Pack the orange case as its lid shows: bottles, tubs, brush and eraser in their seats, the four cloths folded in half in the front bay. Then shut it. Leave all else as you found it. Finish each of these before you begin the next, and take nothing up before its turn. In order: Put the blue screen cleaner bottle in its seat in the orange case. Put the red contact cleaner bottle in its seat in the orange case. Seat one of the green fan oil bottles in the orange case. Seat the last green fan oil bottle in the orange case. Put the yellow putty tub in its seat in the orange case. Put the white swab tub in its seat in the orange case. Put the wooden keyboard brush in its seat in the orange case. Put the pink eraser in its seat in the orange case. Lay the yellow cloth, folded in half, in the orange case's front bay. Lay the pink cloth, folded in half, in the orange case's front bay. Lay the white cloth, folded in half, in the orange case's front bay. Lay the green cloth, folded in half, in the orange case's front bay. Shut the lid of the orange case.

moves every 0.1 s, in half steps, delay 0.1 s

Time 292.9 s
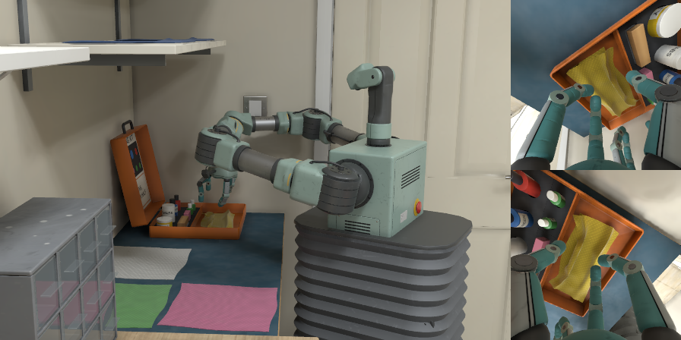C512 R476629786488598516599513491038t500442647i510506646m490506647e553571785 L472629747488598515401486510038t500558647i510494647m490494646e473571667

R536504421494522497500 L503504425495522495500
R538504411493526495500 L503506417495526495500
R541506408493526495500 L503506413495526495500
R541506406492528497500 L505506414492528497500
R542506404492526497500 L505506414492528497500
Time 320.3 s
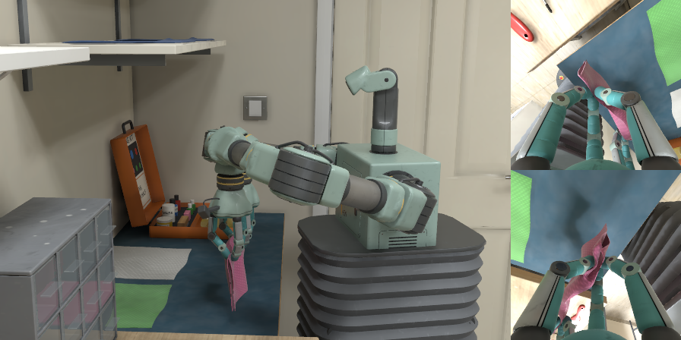C512 R491621626501600500599499488003t500491647i507508647m493507647e477574693 L487615588500600500401500512004t500507646i507491647m493491647e521558527

R502486502
L502492502
hold
hold
hold
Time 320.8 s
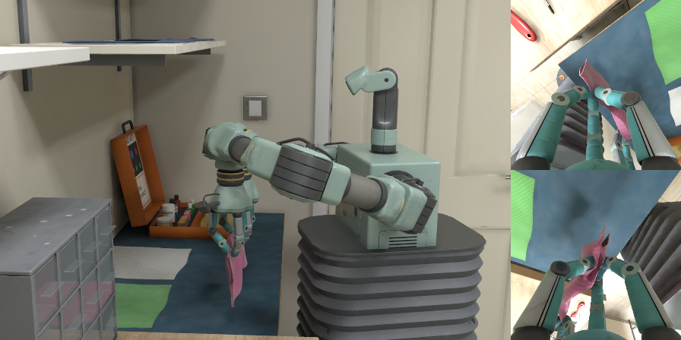C512 R491619626501600500599499489003t500491647i507508647m493507647e478572694 L487614588500600500401500512004t500507646i507491647m493491647e521556527

hold
hold
hold
hold
hold
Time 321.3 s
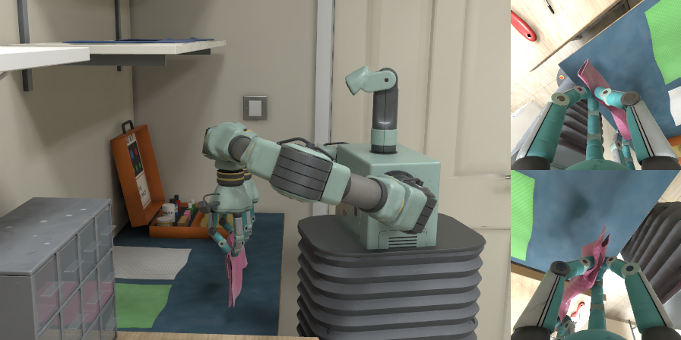C512 R491619626501600500599499489003t500491647i507508647m493507647e478572694 L487614588500600500401500512004t500507646i507491647m493491647e521556527

B500500499
B500499493
B500498483
B500497471
R501496504 L501496506500500500500 B501496460
B501495449
